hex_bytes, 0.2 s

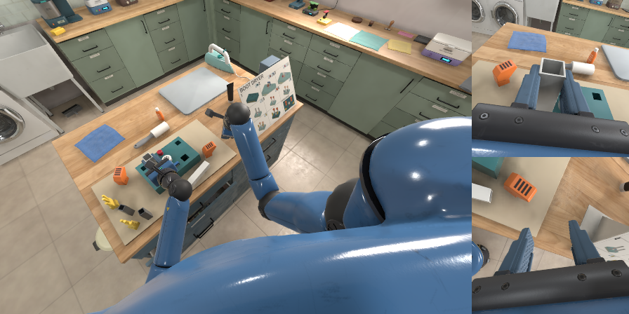R -44 604 513, -23 87 44, 15 -42 90, 52. L -340 608 362, -72 24 66, 68 0 74, 31. Base. Camera 1710, 0 85 53, 100 0 0

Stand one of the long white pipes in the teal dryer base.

8008008008008008007307BD802812800800800FF9800800800
